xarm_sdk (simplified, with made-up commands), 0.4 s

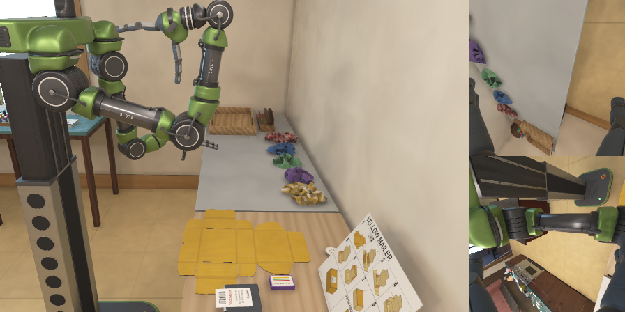R 328 -217 1603, -66 0 -75, 75 4 -66, 126, tips 0 -101 128, 12 102 129, -12 102 129. L 428 549 994, 43 28 -86, -90 11 -41, 126, tips 0 101 128, 12 -103 129, -12 -103 129. Base. Camera 535 -1234 1739, 4 92 -39, 100 -3 3
right.set_servo_cartesian([328.1, -217.3, 1603.4, -138.4, -1.4, 91.5])
right.set_gripper_position(850)
right.move_thumb(0.0, -101.3, 128.0)
right.move_index(11.5, 102.0, 128.7)
right.move_middle(-11.5, 102.0, 128.7)
left.set_servo_cartesian([428.3, 549.2, 993.9, -154.3, 17.6, -88.3])
left.set_gripper_position(850)
left.move_thumb(0.0, 101.4, 127.9)
left.move_index(11.5, -102.7, 128.7)
left.move_middle(-11.5, -102.7, 128.7)
base.move(0.0, 0.0, 0.0)

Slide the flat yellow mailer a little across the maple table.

right.set_servo_cartesian([373.5, -213.5, 1592.4, -116.8, -2.4, 91.7])
right.move_thumb(0.0, -102.4, 126.9)
right.move_index(11.5, 102.3, 128.5)
right.move_middle(-11.5, 102.3, 128.5)
left.set_servo_cartesian([451.3, 521.0, 988.1, -152.0, 15.8, -89.1])
left.move_thumb(0.0, 103.0, 126.4)
left.move_index(11.5, -101.9, 128.8)
left.move_middle(-11.5, -101.9, 128.8)
base.move(0.0, -0.1, 0.0)
